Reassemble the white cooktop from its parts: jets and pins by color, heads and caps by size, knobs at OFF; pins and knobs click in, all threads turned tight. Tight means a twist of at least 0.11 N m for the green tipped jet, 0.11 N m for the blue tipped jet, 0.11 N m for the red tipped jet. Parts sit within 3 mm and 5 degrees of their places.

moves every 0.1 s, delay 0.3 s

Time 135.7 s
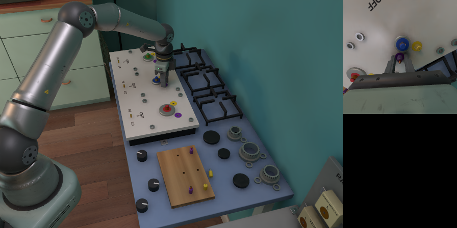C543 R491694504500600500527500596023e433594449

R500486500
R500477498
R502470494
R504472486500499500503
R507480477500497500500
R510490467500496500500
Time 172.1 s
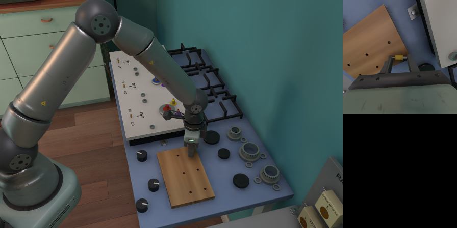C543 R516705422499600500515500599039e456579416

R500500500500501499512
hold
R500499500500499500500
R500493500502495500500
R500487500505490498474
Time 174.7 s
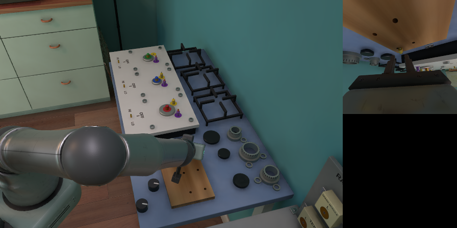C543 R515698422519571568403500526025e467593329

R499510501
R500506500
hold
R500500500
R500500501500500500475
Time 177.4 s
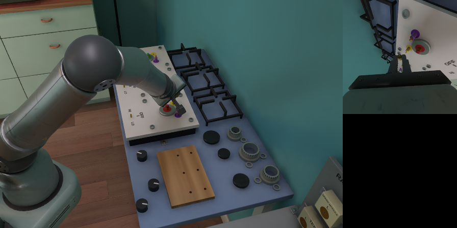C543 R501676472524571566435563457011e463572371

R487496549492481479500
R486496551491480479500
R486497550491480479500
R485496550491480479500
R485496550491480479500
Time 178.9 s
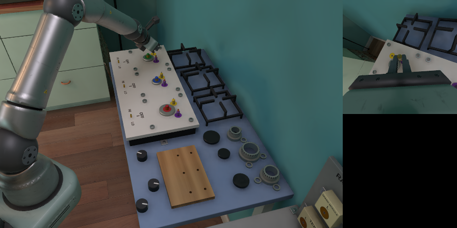C543 R479680553534571561576517438011e427587446

R494516519496492492500
R498510511497495495500
R498504505
hold
R500500500
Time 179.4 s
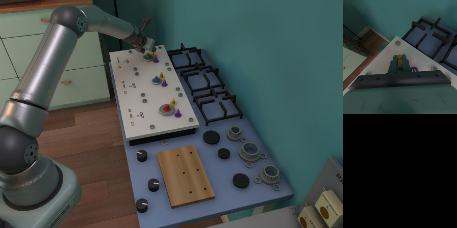C543 R476689563536571561586500449011e424601456

hold
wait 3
R500502500500500499500
R500503500
R500505500
R501505500
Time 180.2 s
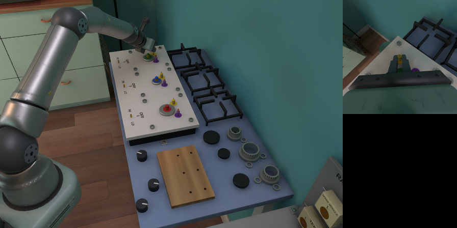C543 R476689563536571561586500449011e424602456

R500503500
hold
hold
R500507500499500500500
R500512500
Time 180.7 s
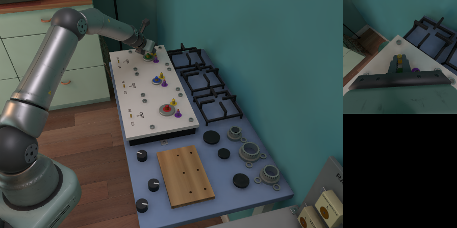C543 R476691564537570561586499449011e423603457

R501516499
R500518499
R500517500
R500513499
R500507499
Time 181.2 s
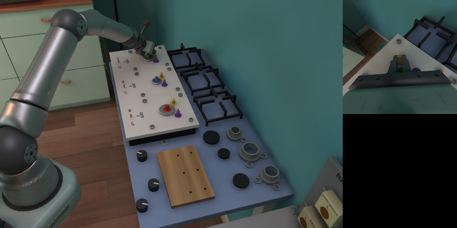C543 R476693564537569562586499449011e423604458

R500501499
R500500499
hold
hold
R500500499499500500512
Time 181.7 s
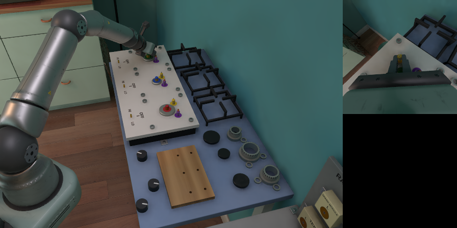C543 R476693564537570561586499449011e423604458

hold
hold
hold
R501496500
R501488499501501501500
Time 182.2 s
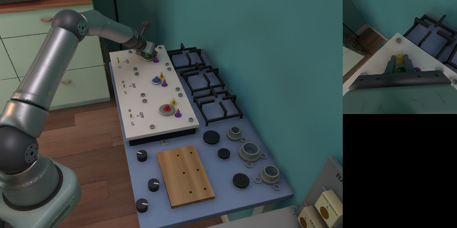C543 R476693563537571560586499449023e423604458

R504482494501503503500
R508478488501506506500
R515481479501509510530e511480485
R520488471501513514500e516480482
R525496464502517516500e522482480
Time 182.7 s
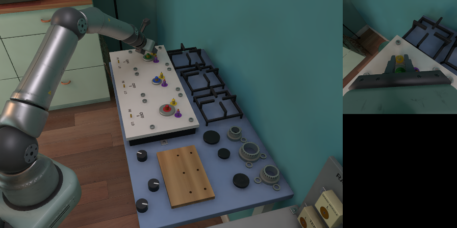C543 R478687562536571560584502446023e425598454

R529500460502520518500
R530502458501522519500
R530503457501522518500
R529503457501522517500
R529503457500523517500
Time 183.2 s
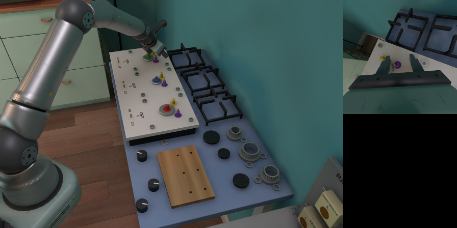C543 R491683543532580552559526424053e437589443

R530502457500524516500
R530503457499524515500e513497487
R530503457499524515500e512499489
R530502458499524514500
R530501457498525513500
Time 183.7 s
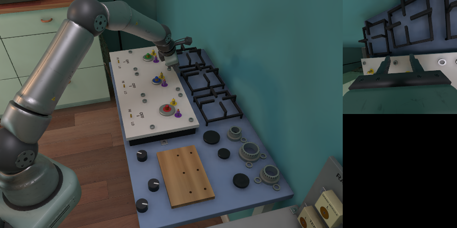C543 R507684518525588540509539408053e447585433

R529502457498525513500
R530503457498526512500
R531502457497526511500
R529502458496526511500
R529502457496526510500
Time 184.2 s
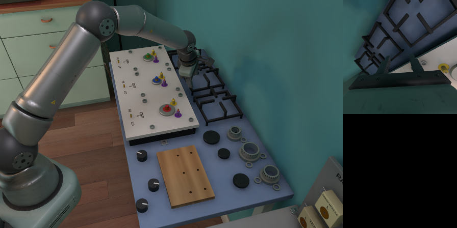C543 R526686492516595526451531419053e454586427

R530502457496526509500
R530502457496526508500
R529502458495527507500e516518498
R529502458494527507500e517521498
R527505461494524506500e519523495
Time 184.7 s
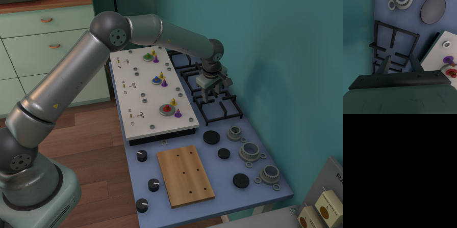C543 R540687470509599514415515449053e463592423

R524510465495521504500
R518516474496517503500
R512521483497512502500
R507521490498506501500
R503517496499502500500
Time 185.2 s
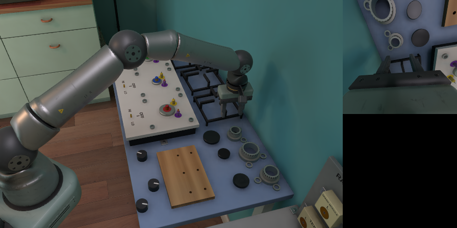C543 R555690448501600502400501492053e473605421

R501510499
R500504500
hold
hold
R500504500
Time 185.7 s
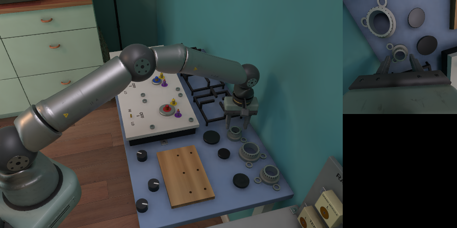C543 R558699445500600500400500501053e476611420

R499508500
R499513500
R500515500
R500513499
R500509500
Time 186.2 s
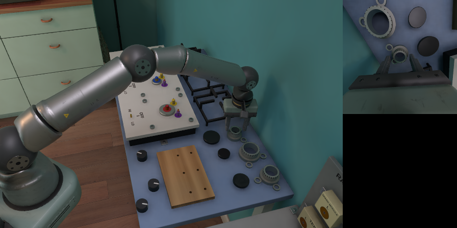C543 R557702445500600500400500501053e476612421

hold
R500501500
R500500500500500500460
R500500500500500500460
R500500500500500500461
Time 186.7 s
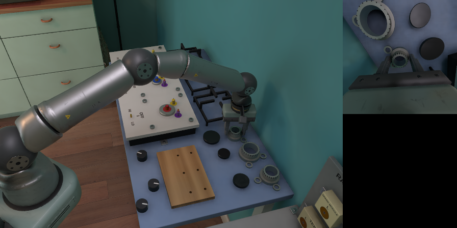C543 R557706445500600500400500501053e477614421

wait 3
R500497500
R499491500
R496477504
R492463508
R488459509
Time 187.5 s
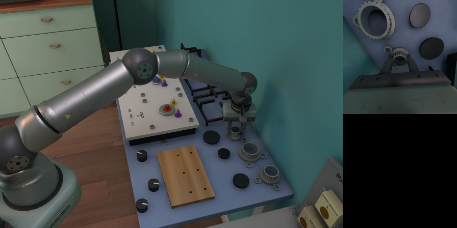C543 R557705444500600500400500501039e476613421

R486461511
R483468514
R477474520500499500500e480479510
R471482525e476480513
R466489530500499500500e475482514
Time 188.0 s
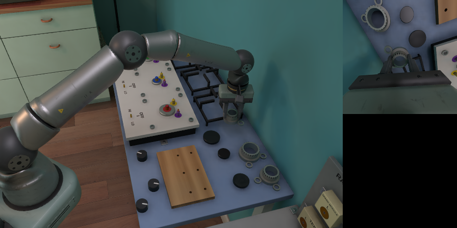C543 R549683451500600500400500500039e468599422

R462494532e474484515
R460497534500499501500e474487515
R459497535500498501500
R459498535
R459498535500499500500
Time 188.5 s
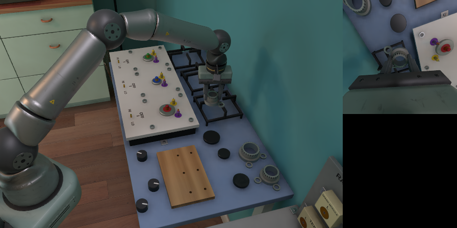C543 R529678469500600500400500498039e454589430

R459498535500499500500
R459497535500499500500
R459498535500499500500
R460499534500499500500
R462499533500498500500e478502513
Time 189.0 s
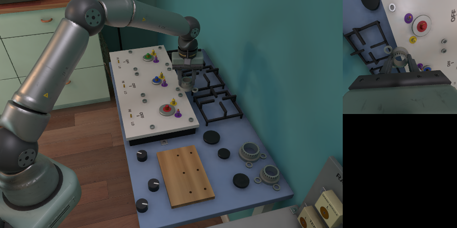C543 R506677489500600500400500496039e440585437

R465502530e480504513
R470506526e485505511
R477509520e490506510
R483511515500499501500
R489509510
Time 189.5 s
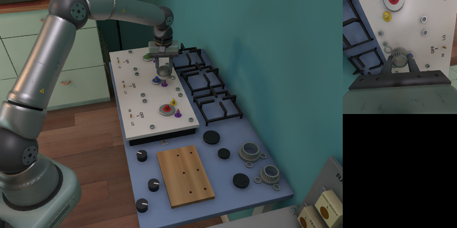C543 R487679506500600500400500494039e429586444

R494506505
R498503501
R500501500
hold
R500500500
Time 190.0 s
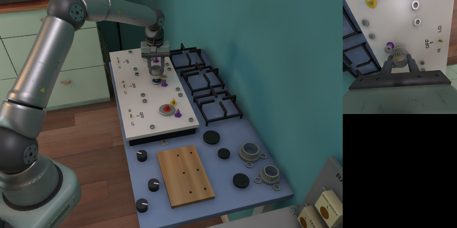C543 R482682509500600500400500493039e428588447

hold
R500502500499500499500
R500505500498500499500
R500509500
R500510500
R500510500
R500510500
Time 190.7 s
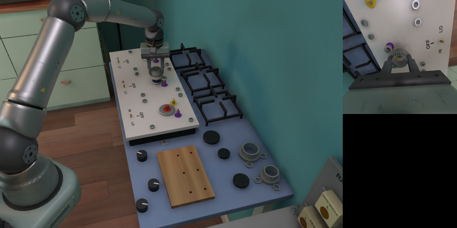C543 R482685509500600498400500493039e428590448

R500509500
R500508500
R500508500
R500508500
R500505500
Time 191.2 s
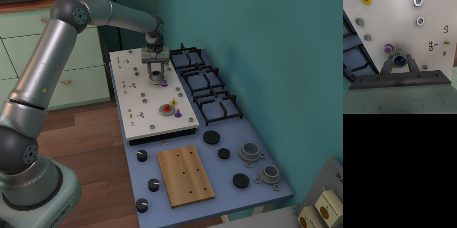C543 R482690510500600498400500493039e428592449

hold
hold
R500502500499500500511
hold
R500502500
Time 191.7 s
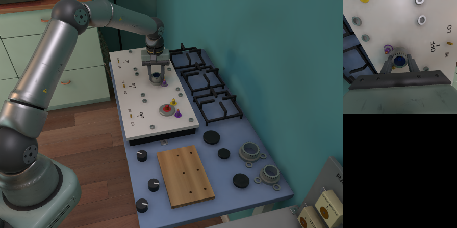C543 R482691510501600499400500493039e429593449

hold
R500496499
R500487499
R502477498
R505470496500501500500
R510472491500504500523
